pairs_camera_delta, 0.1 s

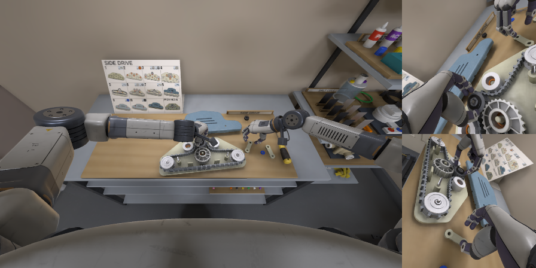R 247 31 714, 0 58 81, -88 -38 27, 33, tips 16 26 123, 23 73 125, 6 73 124, -10 40 65, -21 39 58. L -2 27 701, -1 56 83, -42 74 -52, 38, tips 15 -19 124, 24 -71 126, 7 -72 126, -10 -43 56, -22 -41 51. Base. Head 0 54. Camera 676, 0 -58 -81

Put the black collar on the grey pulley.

R: position x=+0 y=+1 z=+0 grip=-14 thumb thumb_x=+0 thumb_y=+4 thumb_z=-1 index index_x=+0 index_y=-5 index_z=-1 middle middle_x=+0 middle_y=-5 middle_z=+0 ring ring_x=+0 ring_y=+0 ring_z=-1 little little_x=+0 little_y=+0 little_z=+0 | L: position x=-23 y=-16 z=-20 rotation rx=+0.0 ry=-1.2 rz=-1.7 grip=+11 thumb thumb_x=+0 thumb_y=+4 thumb_z=+0 index index_x=+0 index_y=-8 index_z=+0 middle middle_x=+0 middle_y=-7 middle_z=+0 ring ring_x=+0 ring_y=+1 ring_z=+6 little little_x=+0 little_y=+2 little_z=+5 | base forward=+0 left=+0 turn_left=+0.0 | head pan=-0.1 tilt=+0.0
